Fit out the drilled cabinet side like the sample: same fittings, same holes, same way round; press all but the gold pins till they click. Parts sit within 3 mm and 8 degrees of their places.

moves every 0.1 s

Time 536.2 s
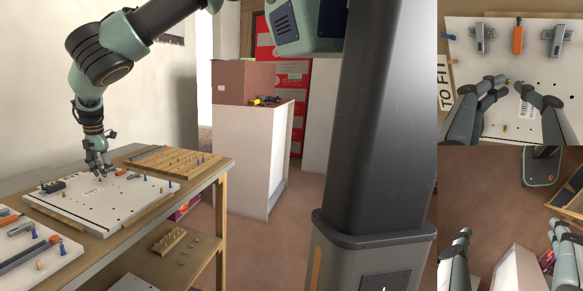C517 R650529481500600500401500483126t500425646i512574647m488574647e705455425 L398582440496599511588508454010t500515645i512485646m488491645e442491373

L544486523500510500500m500494501
L547492525500511500500t500501500
L549495525500511500500
L548495525500511500500
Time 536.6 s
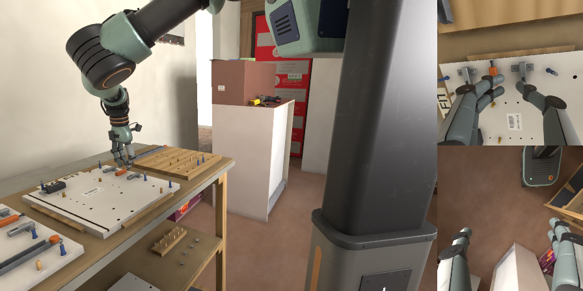C517 R650529481500600500401500483126t500425646i512574647m488574647e705455425 L419578450497599511579509440018t500518645i512483647m488483646e444494372

L547495525500512499500
L548495525500512499500
L548495525500512500500
L547496525500511500500
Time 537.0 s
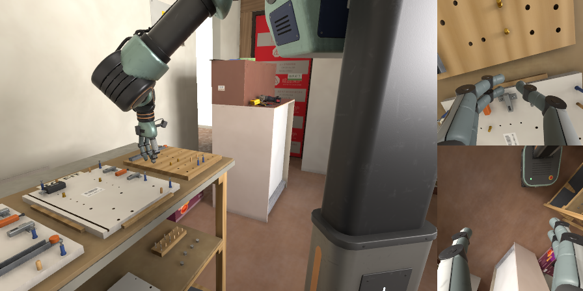C517 R650529481500600500401500483126t500425646i512574647m488574647e705455425 L439576461500599511568508427018t500518645i512483647m488483646e454506377

L548496525500511500500
L548495525501512500500
L546495524501512500500
L545495523500511500500
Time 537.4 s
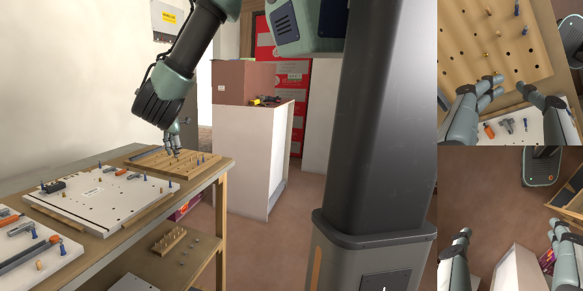C517 R650529481500600500401500483126t500425646i512574647m488574647e705455425 L459574471501599512555509417018t500518645i512483647m488483646e469518385

L538496519500507500500
L532497516500505500500
L522500511
L514502506
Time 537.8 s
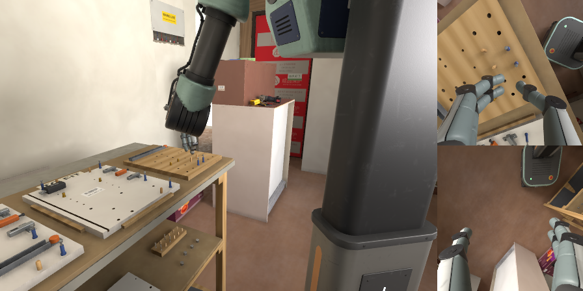C517 R651529481500600500401500483126t500425646i512574647m488574647e705455425 L472573478502599511548509413018t500518645i512483647m488483646e482524393

L505502502
hold
hold
L499499499
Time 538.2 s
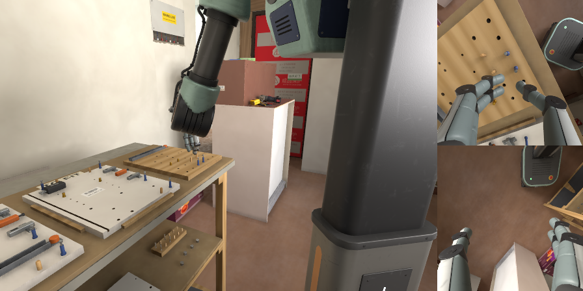C517 R650529481500600500401500483126t500425646i512574647m488574647e705455425 L474574479502599511548509413018t500518645i512483647m488483646e484525394

hold
hold
hold
L499500499
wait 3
